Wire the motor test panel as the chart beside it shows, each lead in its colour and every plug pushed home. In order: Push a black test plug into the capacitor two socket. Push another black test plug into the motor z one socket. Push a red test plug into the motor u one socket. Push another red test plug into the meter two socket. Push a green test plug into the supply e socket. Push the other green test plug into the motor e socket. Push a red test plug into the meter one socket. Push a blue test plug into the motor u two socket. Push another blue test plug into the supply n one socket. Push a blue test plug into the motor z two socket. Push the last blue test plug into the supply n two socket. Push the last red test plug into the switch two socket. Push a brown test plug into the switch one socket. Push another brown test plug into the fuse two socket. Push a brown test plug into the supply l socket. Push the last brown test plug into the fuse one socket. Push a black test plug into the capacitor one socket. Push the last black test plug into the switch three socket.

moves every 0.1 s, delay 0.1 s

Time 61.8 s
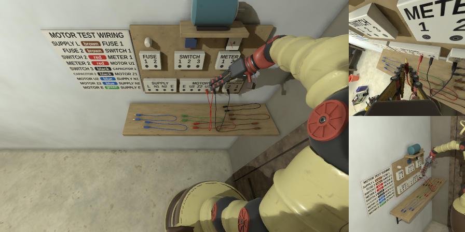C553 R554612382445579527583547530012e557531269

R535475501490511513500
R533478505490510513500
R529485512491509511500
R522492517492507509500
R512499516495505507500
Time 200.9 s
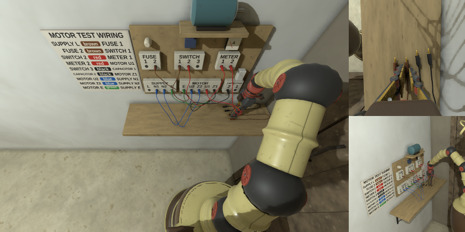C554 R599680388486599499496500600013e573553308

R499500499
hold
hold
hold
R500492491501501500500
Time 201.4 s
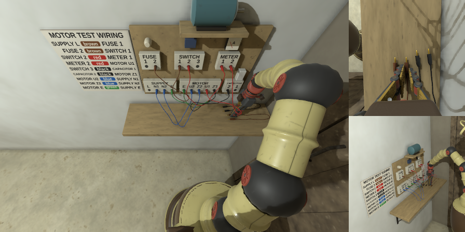C554 R599680388486599499496500600012e573553308

R502484482501504500500
R503475466501508499500
R503473453500511499500
R500479445500513499500
R497486443499515499500
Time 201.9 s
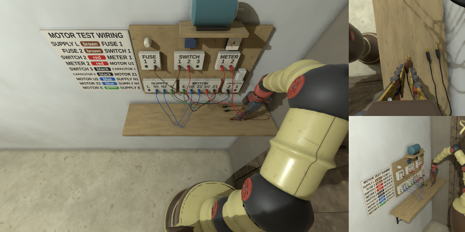C554 R600671371487599504511498599012e569543290

R490489445499516499500
R482487448499517499500
R471485455500519500500
R461483463500519500500
R453481475500518500500
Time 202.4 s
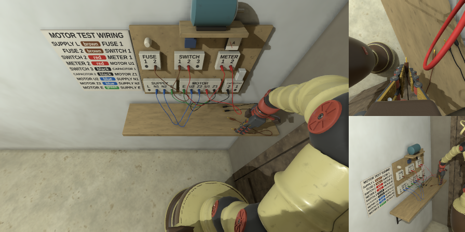C553 R589664347491599509542496591012e556534266

R448480486500517501500
R445480495500516502500
R444481501501514502500
R444481506501512502500
R445481510501511502500
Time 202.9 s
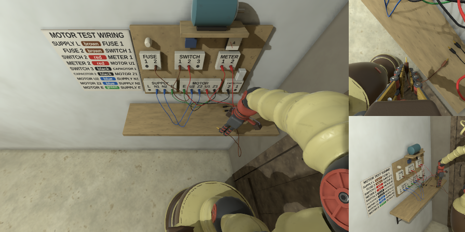C553 R562655345494599512564494576012e548532249

R445482513501511503500
R445483515501511503500
R445483516501510503500
R446483517501510502500
R446483518501510502500
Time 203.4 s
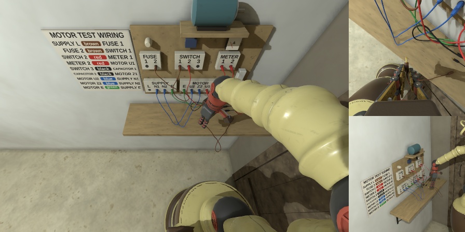C553 R534647352496599515578494562012e549531249

R446483518502510502500
R446484519502511503500
R445485519502511503500
R446485520501511503500
R446486520502512503500
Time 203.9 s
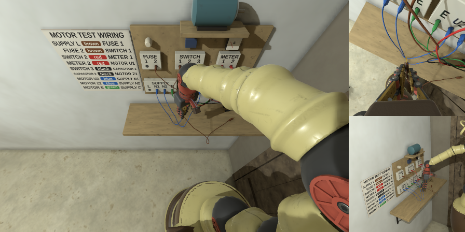C553 R507640362497598518589494546012e545531259

R446487521502513503500
R446489522502513503500
R447490524502514503500
R448493525503515503500
R451497527503516503500
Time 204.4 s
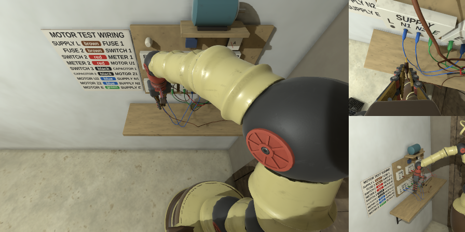C553 R480635373499598522597496522012e534533274

R456502529503515503500
R468507529503512503500
R479511526503509503500
R490510520502506503500
R497507513502503502500
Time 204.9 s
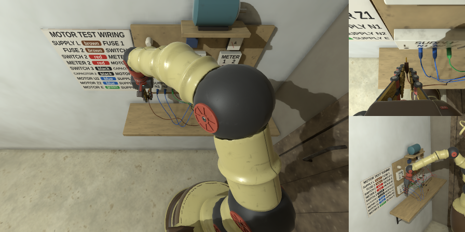C554 R465640387500597525600499502012e523540287

R500502506
R500500501501501500500
hold
hold
hold
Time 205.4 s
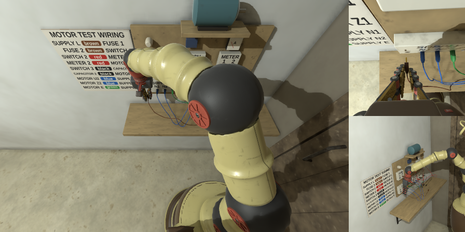C554 R464641389500596526600500500012e522540288

R502498499
hold
R504497498
hold
hold
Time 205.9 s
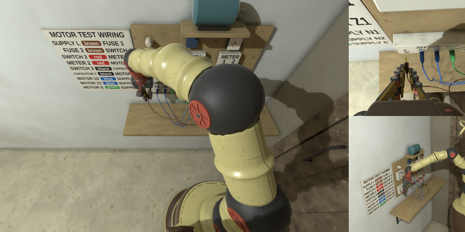C554 R465641388500596526600500500012e523540288

hold
hold
hold
hold
R502498505
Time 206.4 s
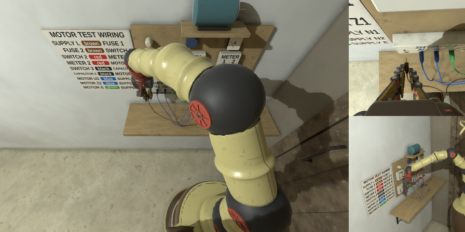C554 R465641388500596526600500500012e522540288

R502499511
R502499511
R501498506
R502497503
R501497504
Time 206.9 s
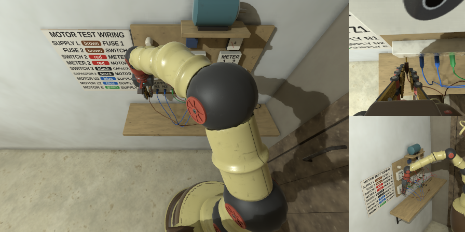C554 R465641392500597526600500501012e521541291

R501495506
R501493508
R501493509
R501496507
R501497508
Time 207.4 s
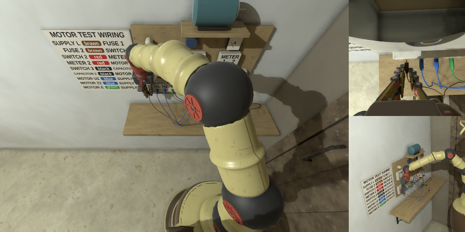C553 R465640395500597525600499500012e521542293

R501497510
R500497512
R500497513
R500497512503500501500
hold
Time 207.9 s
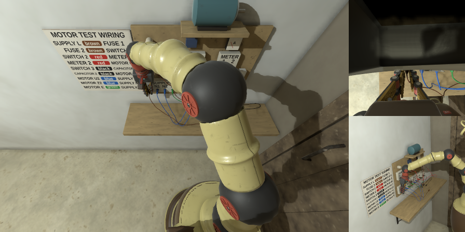C553 R465640398501597524600499500012e519544297

R501499505
R501499502
R501499501
hold
hold
